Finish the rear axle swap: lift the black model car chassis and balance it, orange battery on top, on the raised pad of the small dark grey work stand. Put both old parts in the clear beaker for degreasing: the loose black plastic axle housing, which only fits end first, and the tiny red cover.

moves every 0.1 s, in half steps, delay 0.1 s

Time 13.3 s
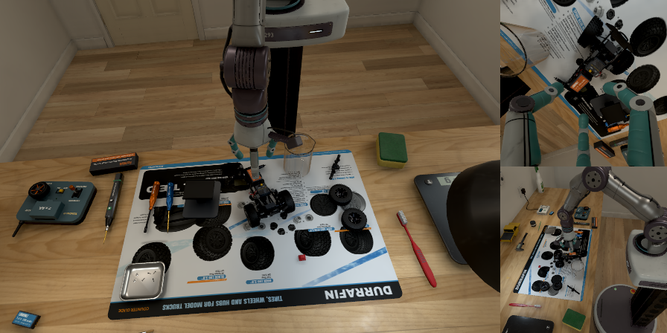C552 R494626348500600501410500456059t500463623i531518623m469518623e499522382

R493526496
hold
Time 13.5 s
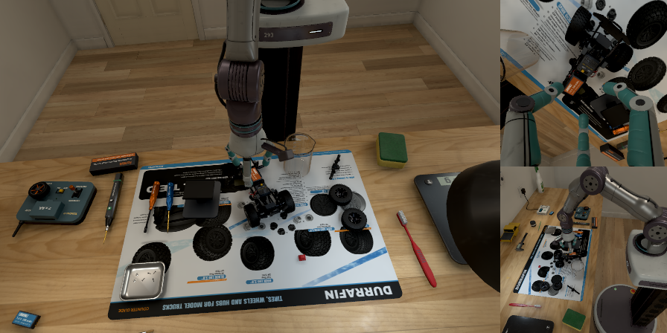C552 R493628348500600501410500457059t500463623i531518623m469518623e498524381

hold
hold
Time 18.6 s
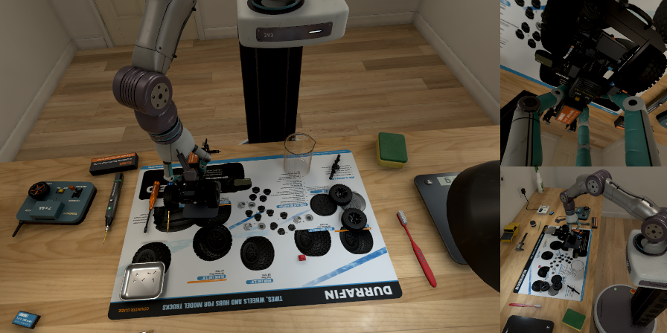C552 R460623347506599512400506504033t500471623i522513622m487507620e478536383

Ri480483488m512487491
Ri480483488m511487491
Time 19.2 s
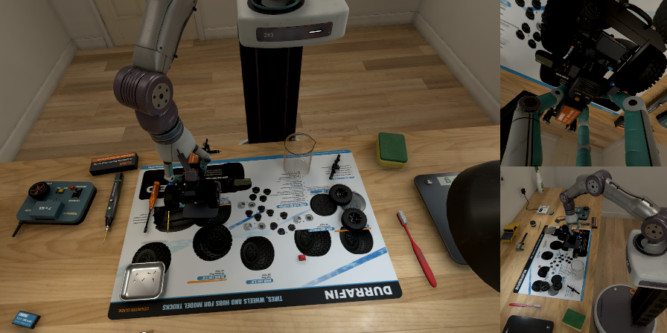C552 R460623347506599512400506504033t500471623i522513622m487507620e478536383

Ri481482488m511487491
Ri481482488m511487491
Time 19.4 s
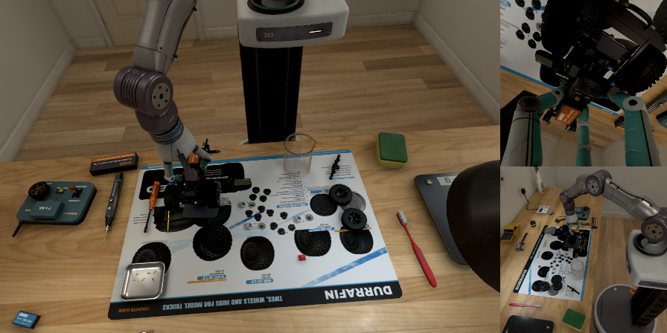C552 R460623347506599512400506504033t500471623i522513622m487507620e478536383

Rt500524489i481482488m511487491
Ri481482488m510486491
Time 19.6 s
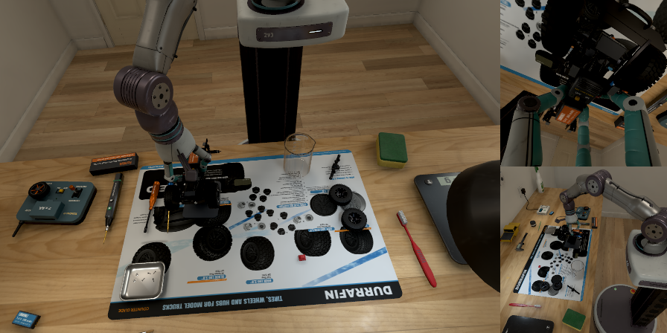C552 R460623347506599512400506504033t500471623i522513622m487507620e478536383

Ri481482489m510486491
Ri481482489m510486491
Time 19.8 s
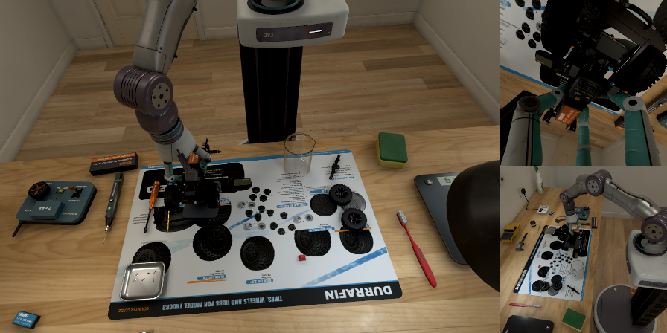C552 R460623347506599512400506504033t500471623i522513622m487507620e478536383

R500500502i482482489m510486491
R498508498502502498500i482482489m510486491
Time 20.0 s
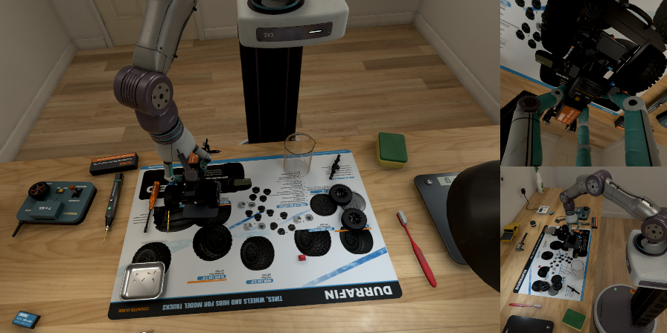C552 R460624347506599512400506504033t500471623i522513622m487507620e478536383

R499518494507504497500i482482489m510486491
R500530492507504497500i482482489m510486491
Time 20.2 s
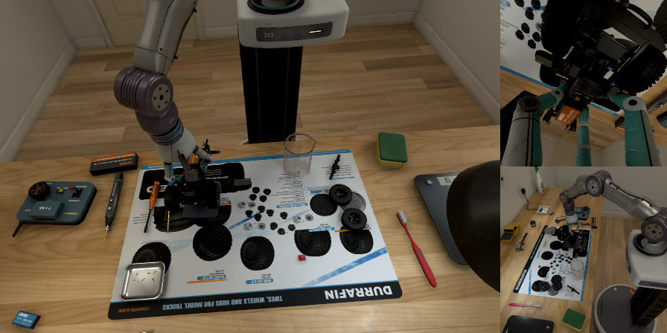C552 R460625346507599513400506505033t500471623i522513622m487507620e478540382

R499538494507504497500i482482489m510486491
R498534498i482482489m509486491
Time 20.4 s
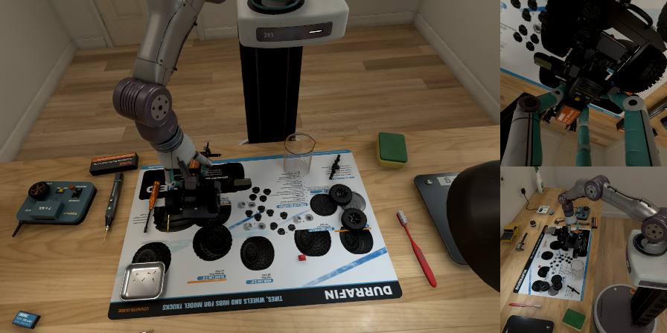C552 R461630345508598517400507507033t500471623i522513622m487507620e477546381

R498526502i482482489m509486491
R500514502i483482490m509486492
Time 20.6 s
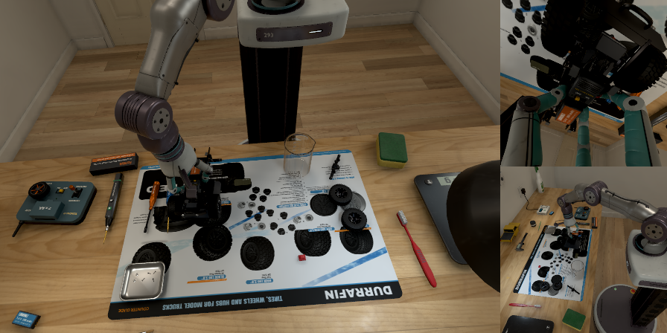C552 R460632345509598517401507507033t500471623i522513622m487508619e477550381

R500504502i483482489m509486492
Ri483482489m509485492
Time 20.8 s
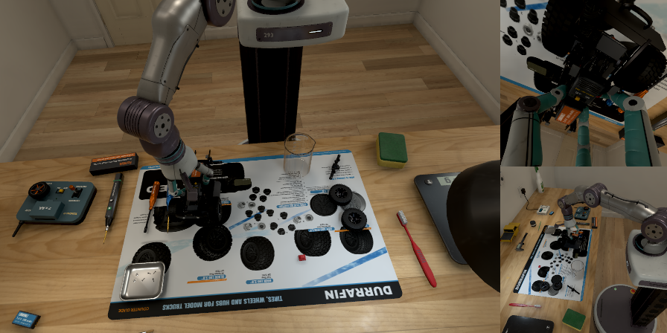C552 R460634345508598517401507507033t500471623i522513622m487508619e477551381

Ri483482490m509485492
Rt500520492i485487492m509490494
Rt500508498i495494498m503495498
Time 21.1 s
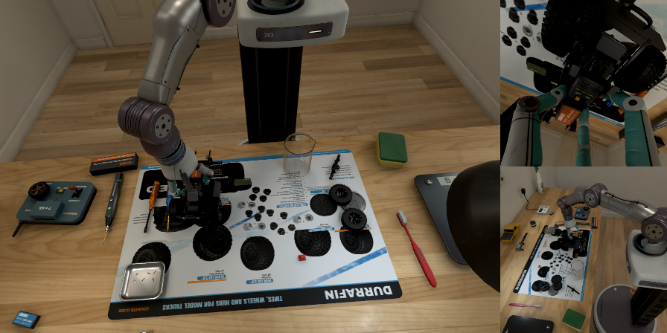C552 R460633345508598517401507507033t500471623i523513622m487508619e477551381

Rt500499500i501500500m499500500
R500496502t500497500i502501500m497502500
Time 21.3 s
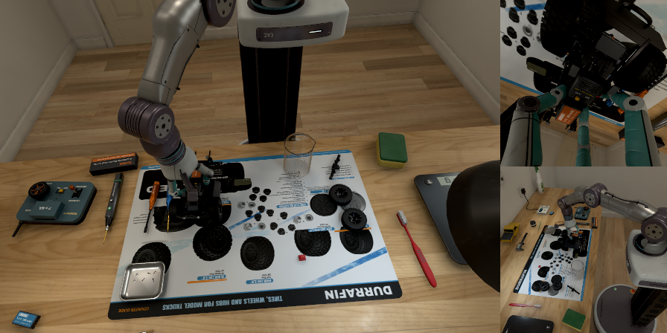C552 R460633345508598517401507507036t500469623i524514623m487508619e477550381

Rt500495500i504502500m495503501
R498488502t500495500i505503500m486508503
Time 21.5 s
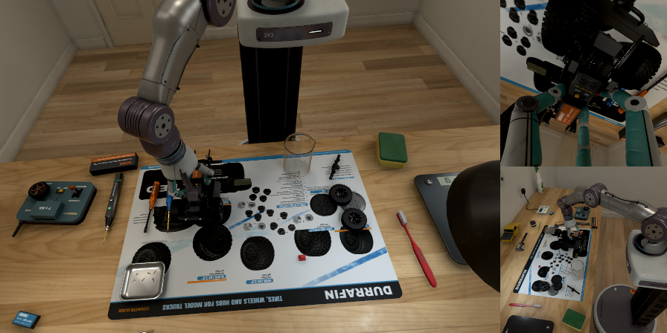C552 R460633345508598517401507507041t500466623i526515623m484509620e477550381

R496478499t500495500i505503500m486508503
R497460495t500498500
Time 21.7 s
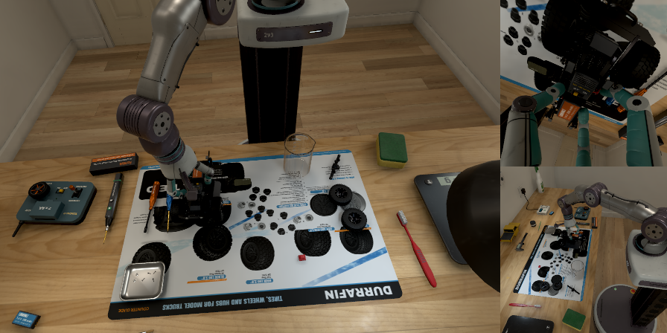C552 R460631345508598517401507507050t500464623i528516623m477513622e477549381

R495448493t500502500i501501500m494503501
R497452493
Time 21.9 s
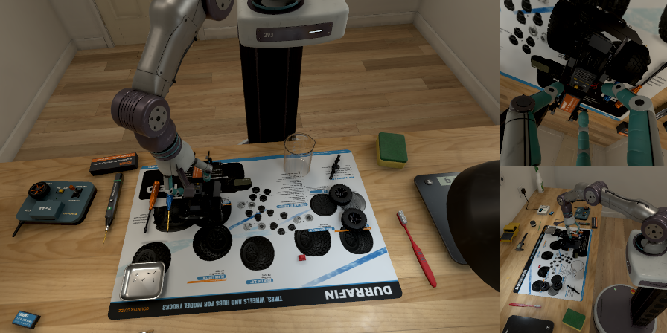C552 R460626344508598517401507507055t500464623i530517623m472516622e477546381

R496466497t500502500
R498482498i500500501
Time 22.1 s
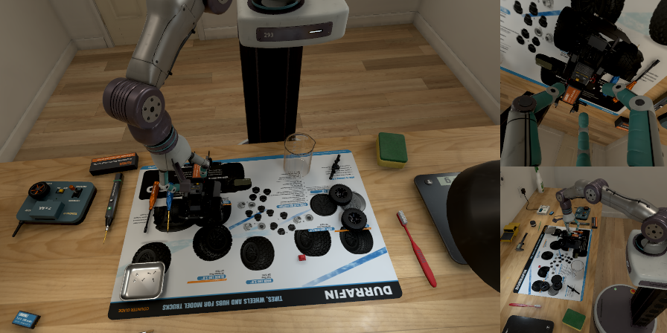C552 R459622343508598517401507507054t500466623i530517623m471517623e477545381

hold
hold
